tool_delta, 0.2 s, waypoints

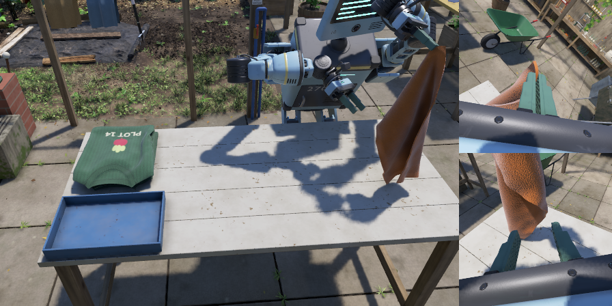R 459 718 1152, 55 42 -72, -72 -21 -66, 47. L 595 444 1057, 47 33 -82, -76 -34 -56, 3. Base. Camera 1798, 0 63 78, 100 0 0

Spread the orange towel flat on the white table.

R512495506496508507503 L501507508499506510498 B500500500
